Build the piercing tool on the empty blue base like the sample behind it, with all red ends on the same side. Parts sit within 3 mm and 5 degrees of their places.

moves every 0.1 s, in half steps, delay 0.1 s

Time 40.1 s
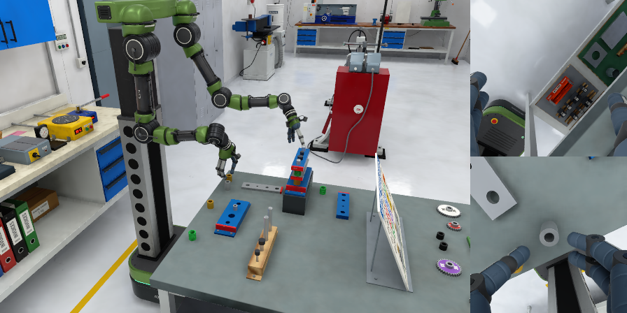C526 R492705629500600500433500425039t500472646i512528647m488528647e399654642 L585696698521597490530483406126t500575645i512426647m488426647e483643737

R498560500t500502500i500498500m500498500
R498548500t500508498i500494499m500494499
R498528500t500497502i500501501m500500501
hold
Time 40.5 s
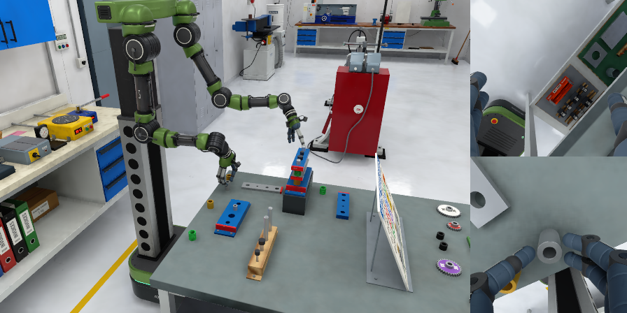C526 R492715629500600500433500426027t500478644i512522646m488523646e398654642 L585696698521597490530483406126t500575645i512426647m488426647e483643737

Rm500502501
R498500500
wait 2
Rt500506500i500495500m500495500
hold
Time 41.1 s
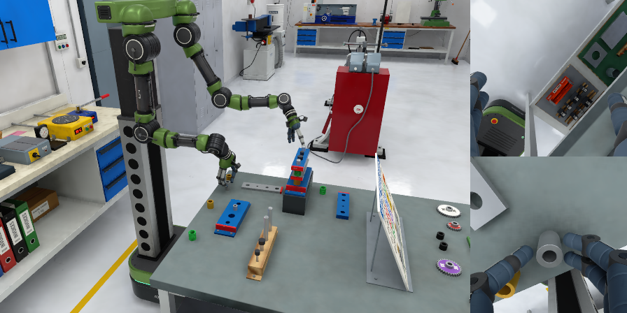C526 R492716628500600500433500426033t500474646i512524647m488524647e398654642 L585696698521597490530483406126t500575645i512426647m488426647e483643737

Rt500506500i500495500m500495500
Rt500506500i500495500m500495500
Rt500501500i500495500m500495500
Ri500495500m500499500
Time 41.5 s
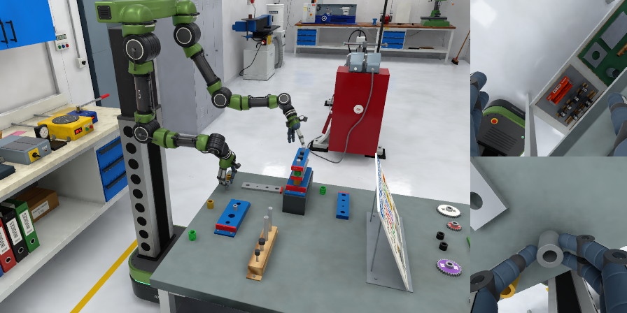C526 R493716629500600500433500426021t500481646i512518647m488519647e399654642 L585696698521597490530483406126t500575645i512426647m488426647e483643737

Rt500502499i500499500m500499499
Rt500511496i500496498m500494497
Rt500516494i500492497m500489497
Rt500516494i500491496m500489496
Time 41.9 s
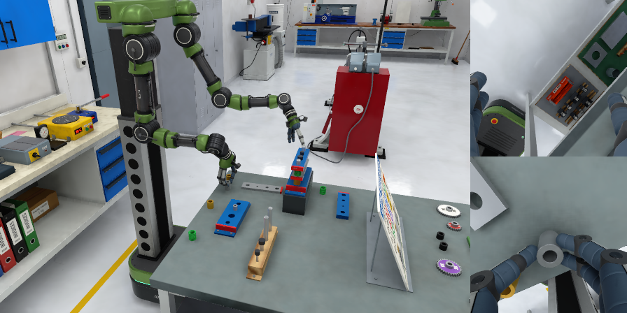C526 R492716628500600500433500426018t500482645i512516647m488518646e399654642 L585696698521597490530483406126t500575645i512426647m488426647e483643737

R498488500t500514495i500490496m500488496
R498470500t500513495
R499456490
R500454474
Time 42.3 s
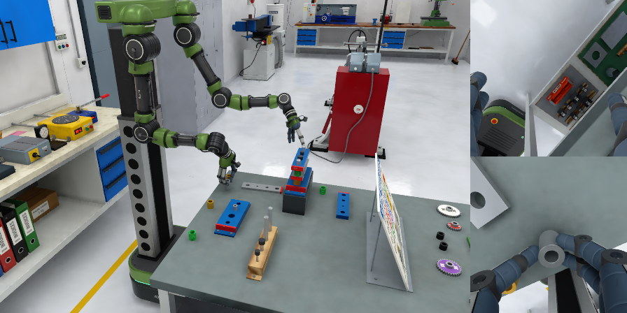C526 R492714628500600500433500425017t500483645i512516646m488518647e398654642 L585696698521597490530483406126t500575645i512426647m488426647e483643737

R500458448498502500500i500489496m500487495
R501462422t500515494i500488496m500485495
R502464400496504500500t500517493i500486495m500484494
R502466385496504500500t500518492m500483494
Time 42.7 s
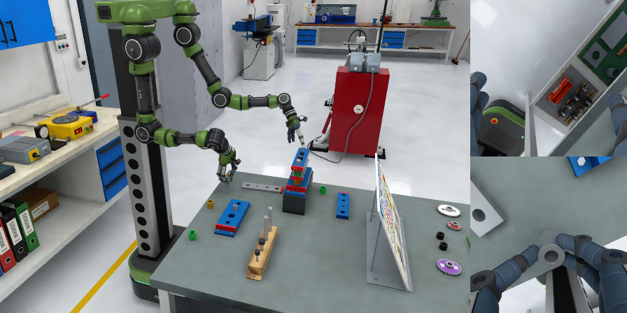C526 R493707619500600499433500426017t500483645i512516646m488518647e401654642 L585696698521597490530483406126t500575645i512426647m488426647e483643737

R502466377494506501500
R502464375492508499500
R502468375490510495500
R504478375483516489500
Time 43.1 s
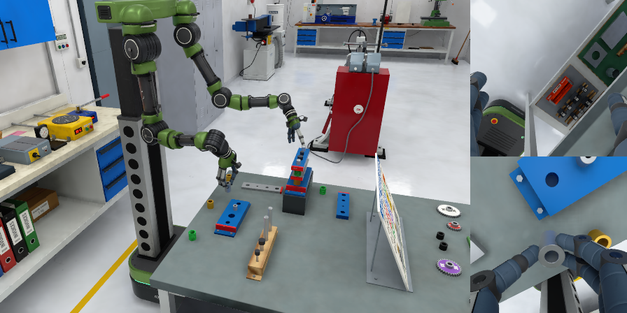C526 R494701598501600496430498429016t500484645i512516646m488518647e409654637 L585696698521597490530483406126t500575645i512426647m488426647e483643737

R508494377481518486500
R508510383479516486500
R507520395483512487500
R507526411487510489500
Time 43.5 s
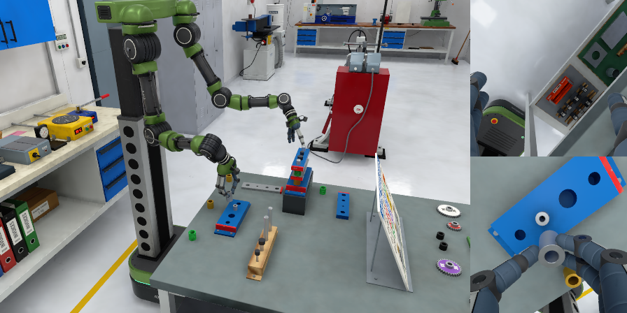C526 R495701577508599486423497436016t500484645i512516646m488518647e414653632 L585696698521597490530483406126t500575645i512426647m488426647e483643737

R504528431491506493500
R502526452494504497500
R502520472496502498500
R499512486
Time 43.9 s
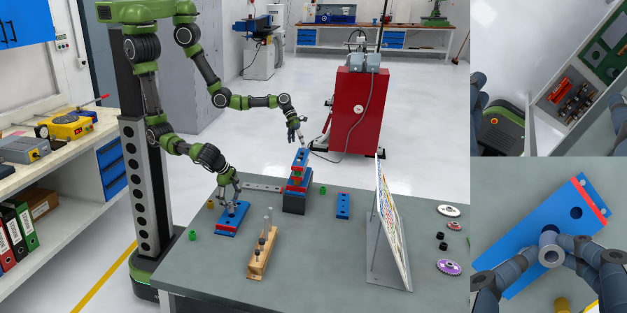C526 R497706565511598481421497439016t500484645i512516646m488518647e417652628 L585696698521597490530483406126t500575645i512426647m488426647e483643737

hold
hold
hold
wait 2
R502500504498500500500
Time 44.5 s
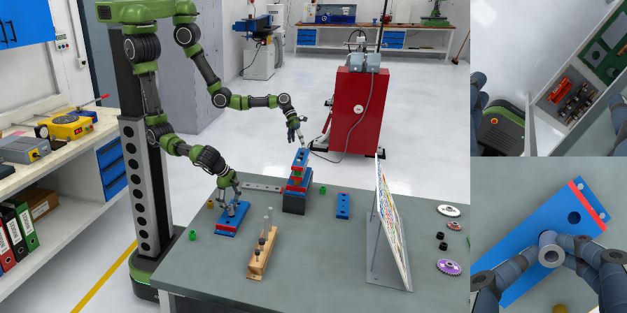C526 R497707564511597480421497439016t500484645i512516646m488518647e417652627 L585696698521597490530483406126t500575645i512426647m488426647e483643737

R504502504t500517493i500485494
R502506504498502502500
R500506502
R498506502
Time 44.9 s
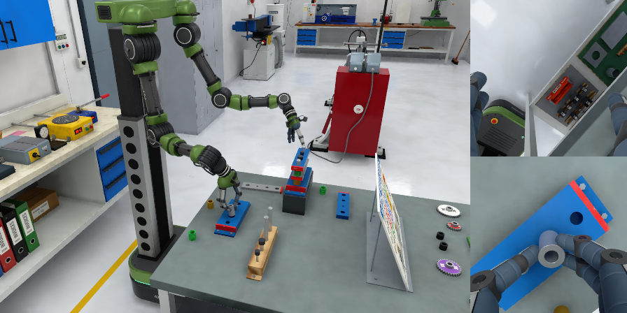C526 R497708564510597479420496440016t500484645i512516646m488518647e417652627 L585696698521597490530483406126t500575645i512426647m488426647e483643737

R498502502502500500500
R500502500511500507500
R503502494519500514500
R507502489526500520500
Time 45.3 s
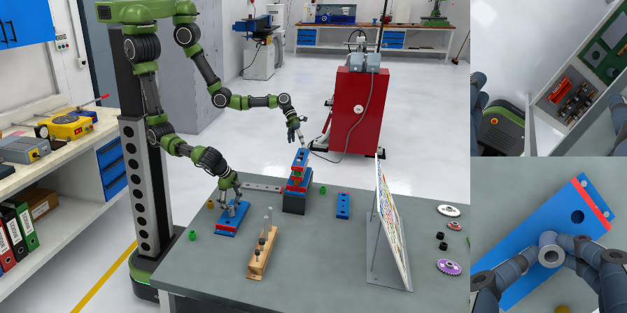C526 R497709564508598482420496440016t500484645i512516646m488518647e418652626 L585696698522597490530483406126t500575645i512426647m488426647e483643737

R509502487528498522500
R505504492521500516500
R502508496
hold
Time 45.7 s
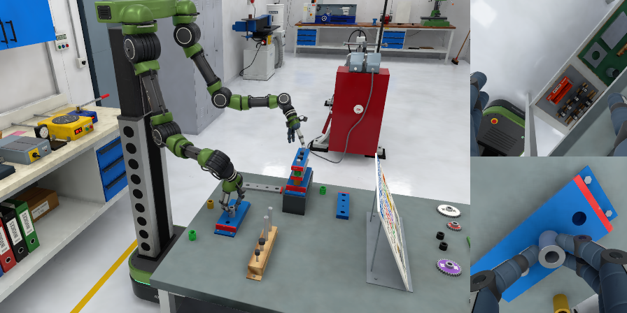C526 R499709562497600496421496439016t500484645i512516646m488518647e427649617 L585696698521597490530483406126t500575645i512426647m488426647e483643737

hold
hold
hold
R498494502
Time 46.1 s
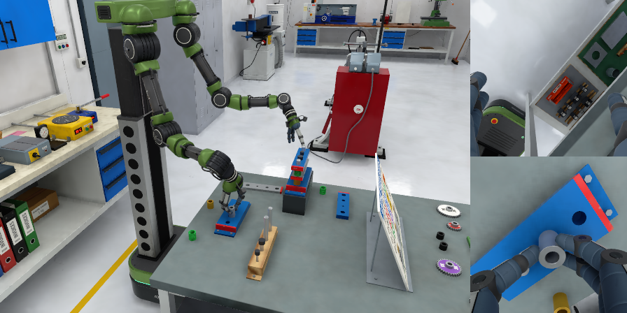C526 R499709562497600497421496439016t500484644i512516646m488518647e428648616 L585696698522597490530483406126t500575645i512426647m488426647e483643737

R498482502
R498480502 L498498500
hold
hold
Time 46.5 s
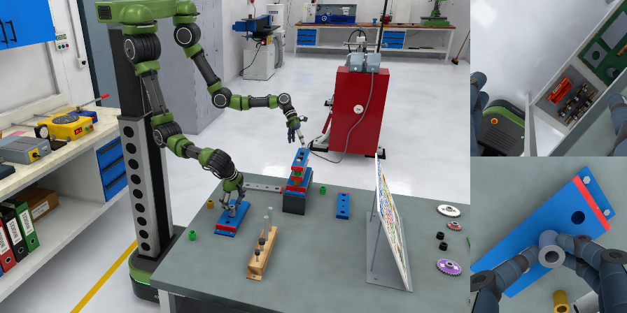C526 R499707562496600497421495439016t500484645i512516646m488518647e427648616 L586696698521597490530483406126t500575645i512426647m488426647e483643737

hold
hold
hold
R496498504489500493500
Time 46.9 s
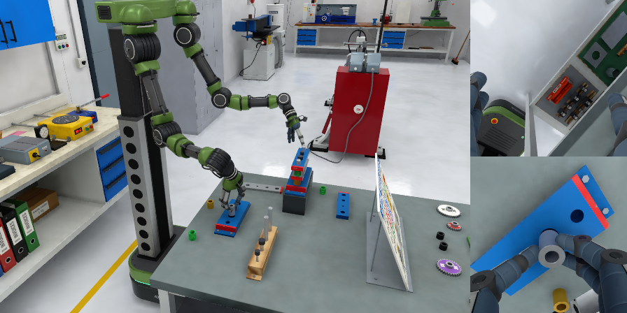C526 R499707563496600497421496439016t500484645i512516646m488518647e427648616 L585696698521597490530483406126t500575645i512426647m488426647e483643737

R493500509481500488500t500516494m500482493
R487502513474500482500
R487504513474500482500
R489506511481500486500
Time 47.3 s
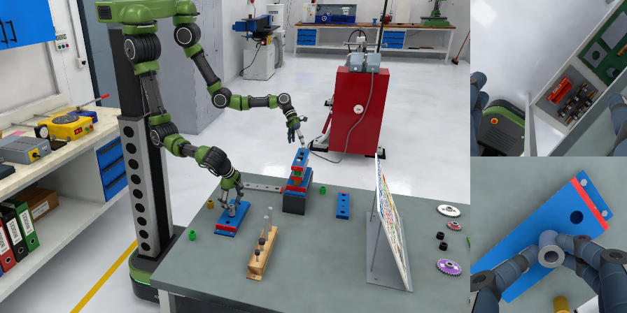C526 R498707563503599487421495439016t500483645i512515646m488518647e423650621 L585696698521597490530483406126t500575645i512426647m488426647e483643737

R495508506
hold
R500504500500500500500
R500504498511500507500
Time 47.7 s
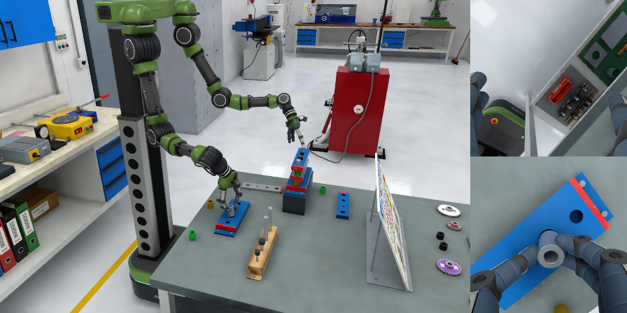C526 R497709564508598481420495440016t500483645i512515646m488517646e418652626 L585696698521597490530483406126t500575645i512426647m488426647e483643737

R503504494519500516500
R505506490528500522500
R507508489528500522500
R503510492521500516500
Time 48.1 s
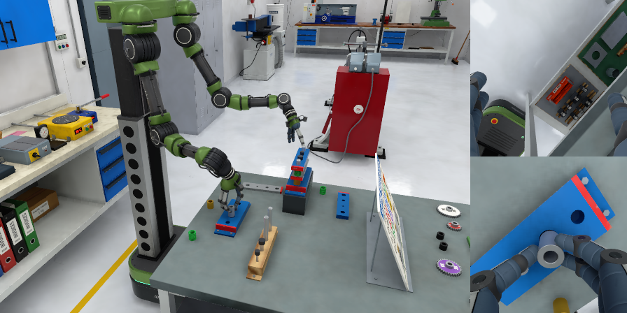C526 R498709563500600491421494439016t500483645i512515646m488517646e423650621 L585696698522597490530483406126t500575645i512426647m488426647e483643737

R500512498
hold
hold
Rm500485494
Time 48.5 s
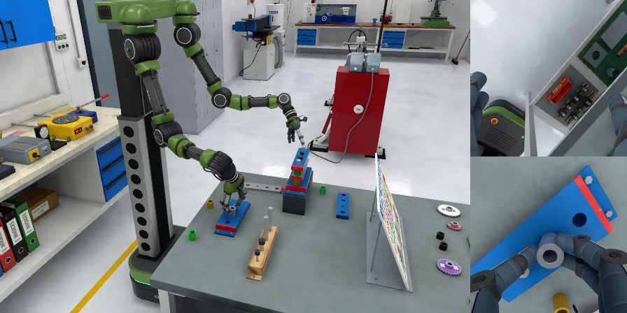C526 R499710562495600498421494439016t500483645i512515646m488517646e428648615 L585696698521597490530483406126t500575645i512426647m488426647e483643737

hold
R494508502
hold
R492498503
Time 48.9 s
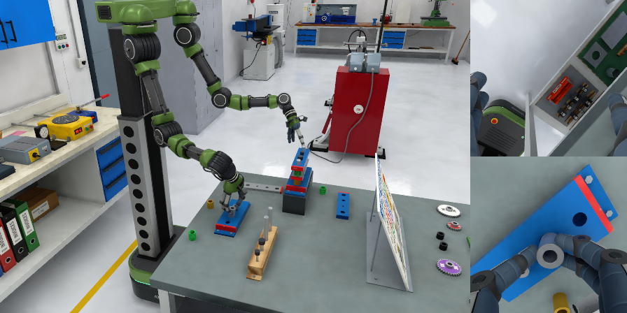C526 R499710562495600498421494439016t500483645i512515646m488517645e429648615 L585696698521597490530483406126t500575645i512426647m488426647e483643737

R492484505
R494478504
R498480502
R498486500
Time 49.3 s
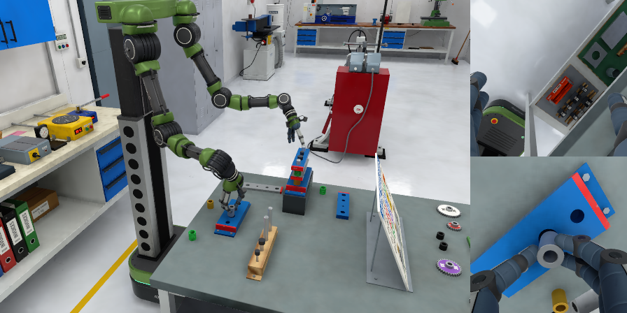C526 R498708562494600498421494439016t500483645i512515646m488517646e428648616 L585696698521597490530483406126t500575645i512426647m488426647e483643737

hold
hold
hold
R496498504493500493500
R493498509487498483500
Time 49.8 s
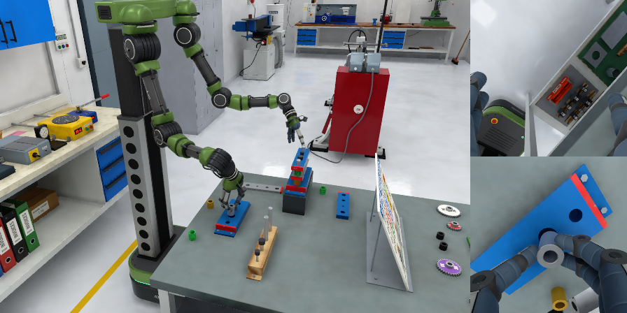C526 R498707562494600498421494439016t500483645i512515646m488517646e428648616 L585696698521597490530483406126t500575645i512426647m488426647e483643737

R491500511482498477500
R489500511480498474500
R491504511480498474500
R491506509480498476500
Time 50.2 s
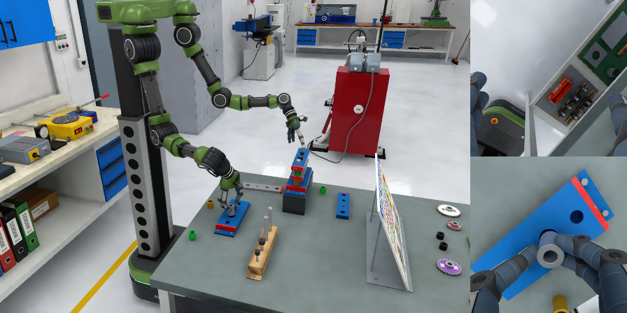C526 R498707563506599489421498438016t500483645i512515646m488517646e422651622 L585696698521597490530483406126t500575645i512426647m488426647e483643737

R494508504487500483500
R496508502
R496506502
R496504502500500500500
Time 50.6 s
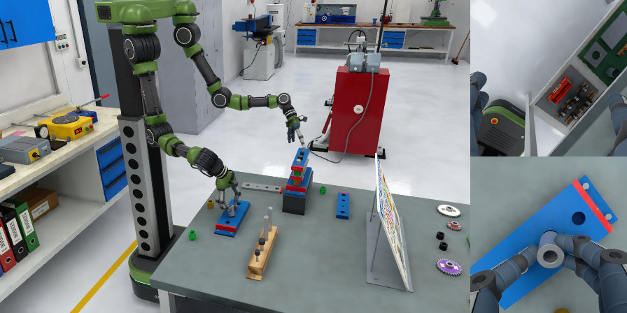C526 R497709564517597481422501438016t500483645i512515646m488517646e416653628 L585696698521597490530483406126t500575645i512426647m488426647e483643737

R500502500509500507500
R504502496519500514500
R507502489526500520500
R507502489528502522500
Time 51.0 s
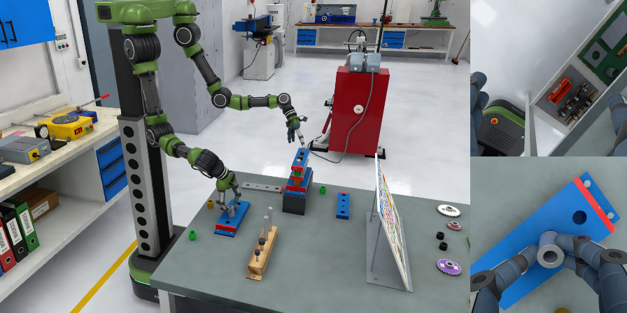C526 R497710564513598485422501438016t500483645i512515646m488517646e418652626 L585696698522597490530483406126t500575645i512426647m488426647e483643737

R505504492521502516500
R502506496
R500506500
hold
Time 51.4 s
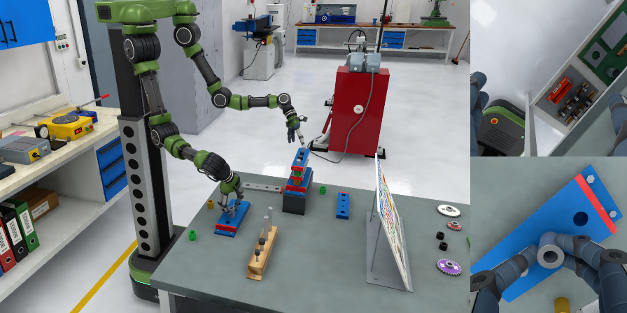C526 R498710562504600498421502439016t500483645i512515646m488517646e425649618 L585696698521597490530483406126t500575645i512426647m488426647e483643737

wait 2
R498502502
Rt500513495i500489495m500489496
Rt500505499i500496499m500496499
Rt500499500i500501500m500501500
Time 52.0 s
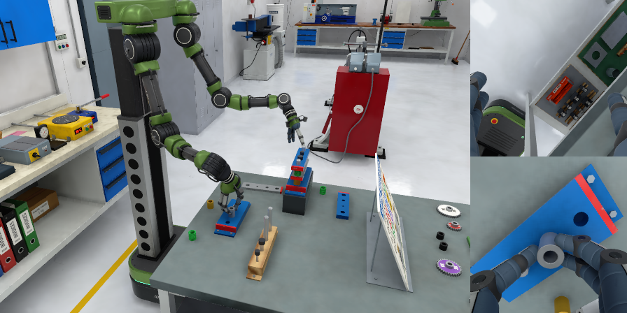C526 R498710562503600499421502439016t500483645i512515646m488517646e425649617 L585696698521597490530483406126t500575645i512426647m488426647e483643737

Rt500498500i500502500m500502500
Rt500497500i500503500m500503500
Rt500496500i500504500m500504500
R498498502t500493499i500508500m500507500
Rt500494500
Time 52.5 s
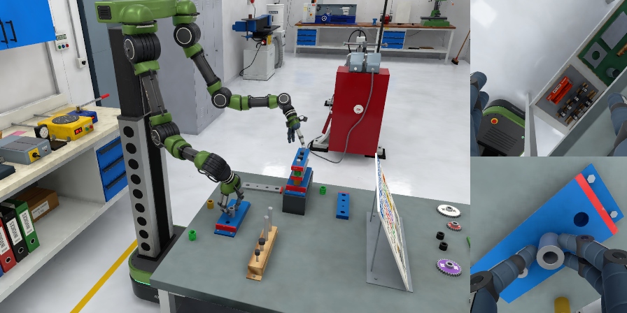C526 R498711562503600499421502439023t500479646i512519646m488521646e425649617 L585696698521597490530483406126t500575645i512426647m488426647e483643737

Rm500502501
Rt500499500
hold
Ri500500501
hold
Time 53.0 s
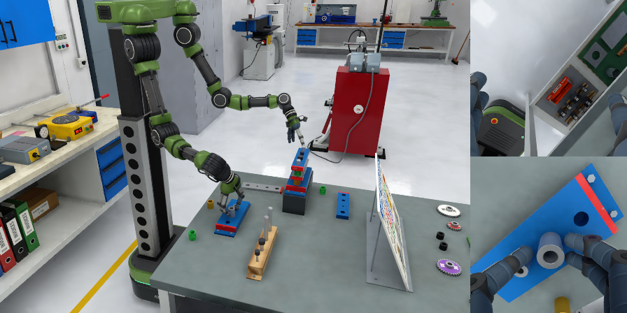C526 R498710562503600498421502439034t500474645i512525647m488525647e425649617 L585696698521597490530483406126t500575645i512426647m488426647e483643737

hold
R498484502
R496472502
R492464497
R487466491500500502500
R479476486502500504500
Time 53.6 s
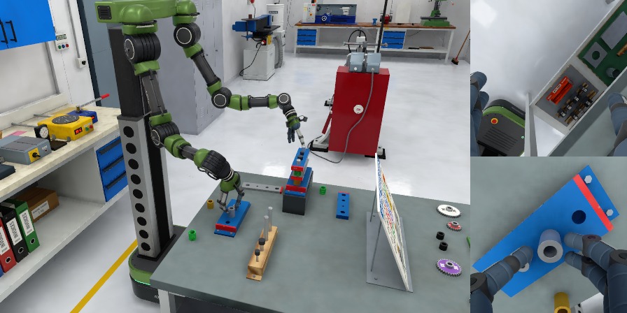C526 R498707562503600498421502439034t500474645i512525647m488525647e425649618 L585696698521597490530483406126t500575645i512426647m488426647e483643737

R474486480502500506500
R474496480
R479502484
R487514491500500502500
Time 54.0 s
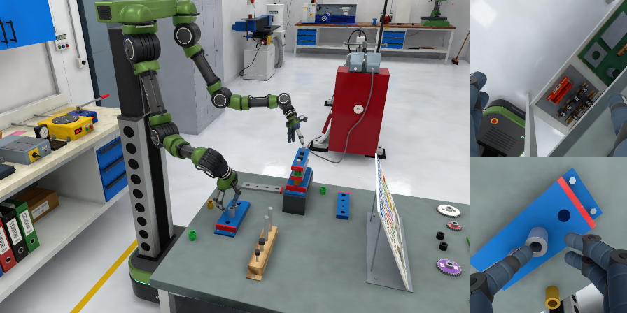C526 R494704559501600499421500439034t500474645i512525647m488525647e425649616 L585696698521597490530483406126t500575645i512426647m488426647e483643737

R492524497
R494530501
R494530502
R494536504t500498501
